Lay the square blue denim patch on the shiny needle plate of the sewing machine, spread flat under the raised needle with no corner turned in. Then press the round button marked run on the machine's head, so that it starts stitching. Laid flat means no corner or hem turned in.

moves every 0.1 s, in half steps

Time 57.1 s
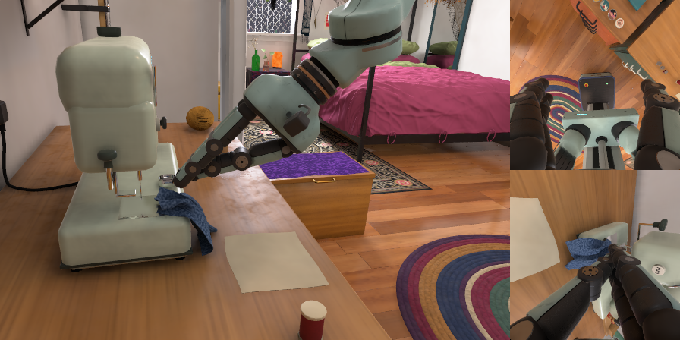C520 R486552375432573496427432500000t500527674i515534692m485532692e589436414 L608487235500600500414500550152t500592677i515409678m485409678e695427271

R499494530508528498500
R499500530508528498500t500519484i500486499m500488499e453502465
R499502523508526499500t500520482i500484498m500490499e446512478
R500506519508524499500t500520482i500486499e442522492
R500508513506520498500i500487499
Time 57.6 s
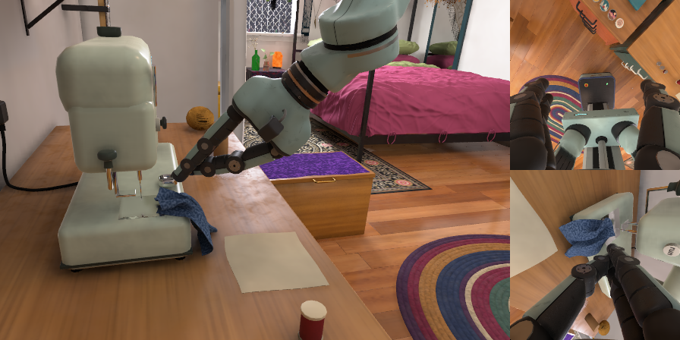C520 R484554382435574517427433513000t500524674i515531692m485531692e581434404 L608487235500600500414500550152t500592677i515409678m485409678e695427271

R500512506506518498500t500519482i500490499m500489499
R501512502504514499500i500488499e444540521
R504506499t500522479i500487499
Rt500524477i500487499
Rt500523477
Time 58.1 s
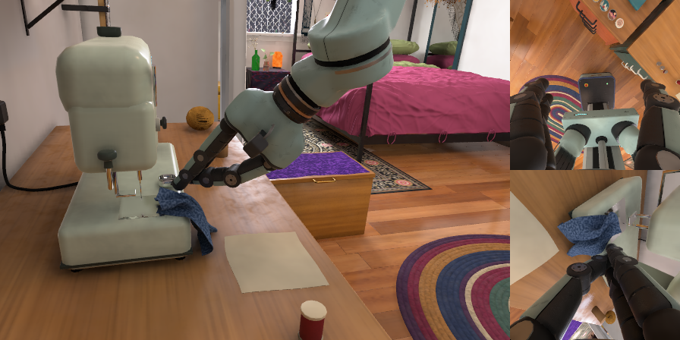C520 R484557383438574525428433518000t500523673i515529692m485529692e575435400 L608488235500600500414500550152t500592677i515409678m485409678e695427271

Ri500489499m500492499
Rt500519482
Rt500520482i500489499
R503492501
R503490501t500522481
Rt500521482
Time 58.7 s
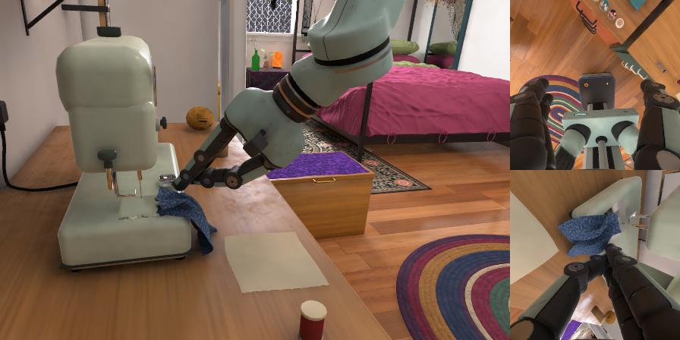C520 R483557383438574525428433518000t500521673i515528692m485527692e575435400 L608488235500600500414500550152t500592677i515409678m485409678e695427271

R505492503t500522481
Rt500521482
Rt500521481
R504502501t500521482
R504514501t500521481
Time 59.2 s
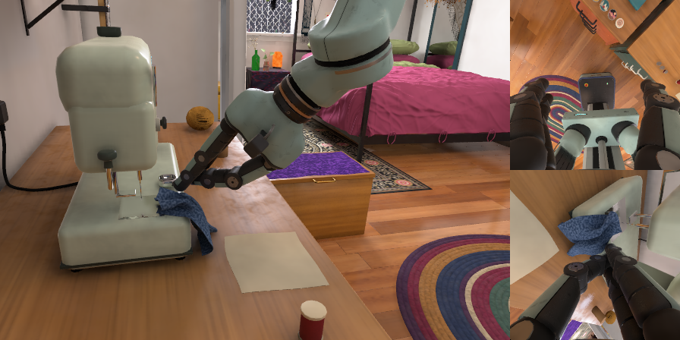C520 R484558383438574525428433518000t500521673i515528692m485527692e575436401 L608488235500600500414500550152t500592677i515409678m485409678e695427271

R504522501500500500500t500521482
R504520501t500522482i500489499m500493499
R504512499t500523483i500488499m500492499
Rt500524484i500484498m500491499
R501508502i500482497
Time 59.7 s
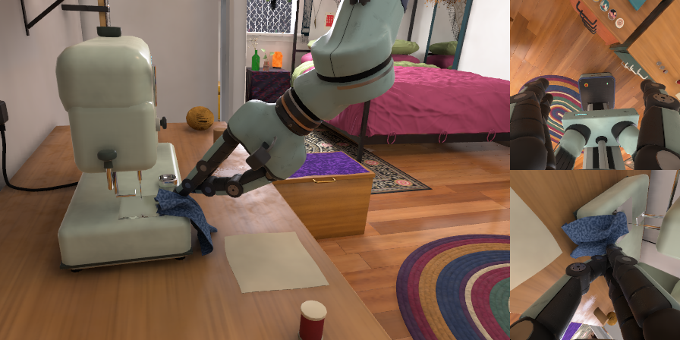C520 R484561383437573525429432518000t500522674i515530692m485528692e571440405 L608487235500600500414500550152t500592677i515409678m485409678e695427271

R498508507499502498500t500523484i500478497m500490499
R495506510499504498500t500526481i500474496m500489499
R494506513499506496500t500523484i500472495
R494508515t500522485i500470493m500488499
R495508516501506496500i500470493m500488499
